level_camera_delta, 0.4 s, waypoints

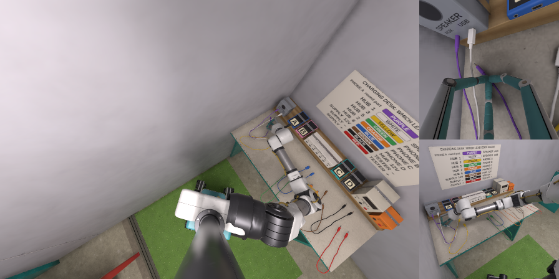R 452 1130 568, 5 74 67, -6 67 -74, 0, tips 0 -6 200, 4 2 200, -5 1 199. Base. Camera 1142, 0 93 36, 100 0 0

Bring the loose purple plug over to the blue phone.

R510502479499519500500t500508497i492495496m509496497 B500500500
